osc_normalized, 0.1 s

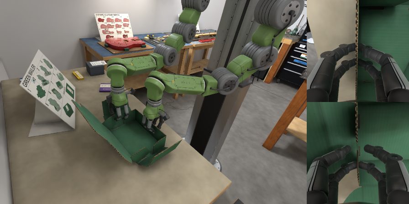R 573 -111 67, 0 0 -100, -5 100 0, 24, tips 18 -20 146, 18 20 146, -18 7 142, -18 -7 142. L 465 28 48, -3 0 -100, 100 5 -3, 0, tips 18 4 146, 18 -8 145, -18 -7 145, -18 5 145. Base. Camera 869 490 611, -54 -63 -56, -80 59 9

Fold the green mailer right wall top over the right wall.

[-0.019, 0.001, -0.017, 0.000, 0.000, 0.000, 0.62, 0.000, 0.000, 0.000, 0.000, 0.000, 0.000, 0.000, 0.000, 0.000, 0.000, 0.000, 0.000, 0.000, 0.000, 0.000, 0.000, 0.000, 0.000, 1.00, 0.000, 0.000, 0.000, 0.000, 0.000, 0.000, 0.000, 0.000, 0.000, 0.000, 0.000, 0.000, 0.000, 0.000, 0.000]
